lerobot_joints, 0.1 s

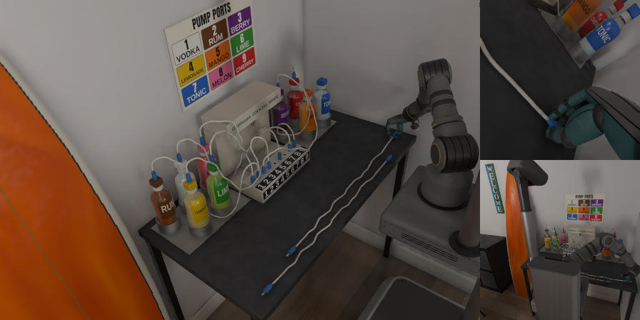R joints 48 54 -16 91 -100 -43 53, 378 -379 13, 1 -7 -100, 100 6 0, 8, tips 13 29 104, 21 48 106, 5 50 105. Torso joints 578. Base. Camera -150 1048 1072, 56 -55 -62, -75 -65 -11
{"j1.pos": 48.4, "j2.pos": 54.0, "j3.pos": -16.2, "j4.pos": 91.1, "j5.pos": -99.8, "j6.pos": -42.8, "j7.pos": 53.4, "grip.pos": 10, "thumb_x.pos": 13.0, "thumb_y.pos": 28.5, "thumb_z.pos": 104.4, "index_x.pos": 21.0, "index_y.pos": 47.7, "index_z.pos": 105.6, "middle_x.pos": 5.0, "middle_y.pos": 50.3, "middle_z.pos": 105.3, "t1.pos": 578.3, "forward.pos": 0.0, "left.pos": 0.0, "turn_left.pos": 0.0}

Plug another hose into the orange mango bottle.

{"j1.pos": 47.7, "j2.pos": 51.9, "j3.pos": -17.1, "j4.pos": 92.0, "j5.pos": -101.2, "j6.pos": -43.5, "j7.pos": 55.2, "grip.pos": 0, "thumb_x.pos": 14.8, "thumb_y.pos": 48.5, "thumb_z.pos": 96.6, "index_x.pos": 17.9, "index_y.pos": 36.7, "index_z.pos": 101.6, "middle_x.pos": 4.4, "middle_y.pos": 40.4, "middle_z.pos": 101.0, "t1.pos": 578.3, "forward.pos": 0.1, "left.pos": -0.1, "turn_left.pos": 0.0}
